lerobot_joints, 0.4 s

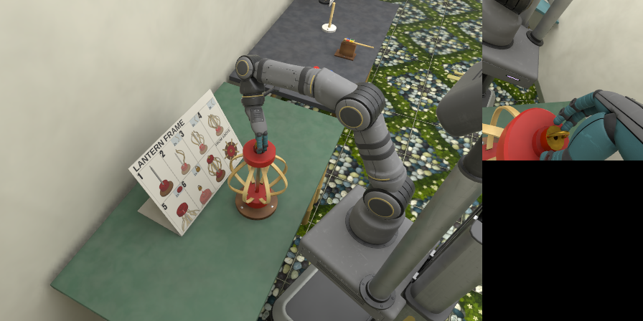R joints -10 25 -2 77 26 105 -136, 413 118 305, 0 0 -100, -82 58 0, 34, tips 12 16 105, 21 63 106, 5 63 105. Torso joints 583. Base. Camera -57 639 1066, 46 -44 -77, -69 -72 0
{"j1.pos": -9.8, "j2.pos": 25.0, "j3.pos": -2.1, "j4.pos": 77.4, "j5.pos": 26.3, "j6.pos": 105.2, "j7.pos": -136.4, "grip.pos": 42, "thumb_x.pos": 12.1, "thumb_y.pos": 16.0, "thumb_z.pos": 104.6, "index_x.pos": 20.5, "index_y.pos": 62.7, "index_z.pos": 105.6, "middle_x.pos": 5.5, "middle_y.pos": 62.6, "middle_z.pos": 105.3, "t1.pos": 582.7, "forward.pos": 0.0, "left.pos": 0.0, "turn_left.pos": 0.0}

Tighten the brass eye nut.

{"j1.pos": -9.8, "j2.pos": 24.9, "j3.pos": -2.1, "j4.pos": 77.6, "j5.pos": 26.0, "j6.pos": 105.0, "j7.pos": -136.6, "grip.pos": 29, "thumb_x.pos": 13.2, "thumb_y.pos": 22.0, "thumb_z.pos": 104.6, "index_x.pos": 19.5, "index_y.pos": 56.7, "index_z.pos": 105.6, "middle_x.pos": 5.5, "middle_y.pos": 57.6, "middle_z.pos": 105.3, "t1.pos": 582.7, "forward.pos": 0.0, "left.pos": 0.0, "turn_left.pos": 0.0}
